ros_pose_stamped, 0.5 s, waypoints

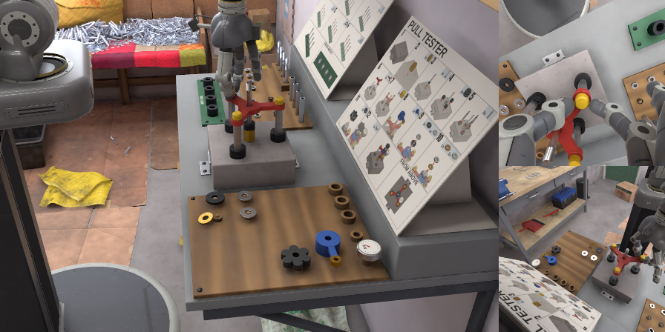R 483 9 178, -2 -2 -100, 57 82 -3, 19, tips 0 -23 176, 30 94 177, 0 20 178, -30 94 177. Camera 220 -1124 716, 22 81 -55, 97 -26 0
pose: {position: {x: 0.4828, y: 0.0090, z: 0.1782}, orientation: {x: -0.296, y: -0.955, z: 0.011, w: 0.008}}
gripper: {position: 0.0194}
thumb: {thumb_x: 0.0000, thumb_y: -0.0228, thumb_z: 0.1762}
index: {index_x: 0.0303, index_y: 0.0940, index_z: 0.1768}
middle: {middle_x: 0.0000, middle_y: 0.0199, middle_z: 0.1783}
ring: {ring_x: -0.0303, ring_y: 0.0938, ring_z: 0.1769}

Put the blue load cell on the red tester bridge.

pose: {position: {x: 0.4875, y: -0.0100, z: 0.2601}, orientation: {x: -0.372, y: -0.928, z: 0.010, w: 0.006}}
gripper: {position: 0.0307}
thumb: {thumb_x: 0.0000, thumb_y: -0.0289, thumb_z: 0.1762}
index: {index_x: 0.0303, index_y: 0.1228, index_z: 0.1586}
middle: {middle_x: 0.0000, middle_y: 0.0270, middle_z: 0.1783}
ring: {ring_x: -0.0303, ring_y: 0.1216, ring_z: 0.1598}
